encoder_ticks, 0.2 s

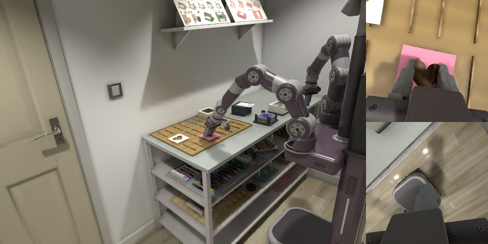R joints 43 -12 26 121 3 39 -16, 271 -372 914, 9 -5 -99, -48 -88 0, 0. L joints 9 23 31 87 30 10 -39, 581 246 835, 51 -1 -86, -4 -100 -1, 41. Torso joints 581. Base. Camera -349 1191 1445, 72 -58 -37, -65 -75 -8
2532,1915,2344,3424,2079,2492,1867,0,2145,2313,2397,3034,2388,2164,1606,41,581,0,0,2048

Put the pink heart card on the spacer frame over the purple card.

2533,1915,2344,3424,2079,2492,1867,0,2118,2322,2323,3094,2283,2171,1736,43,581,0,0,2048
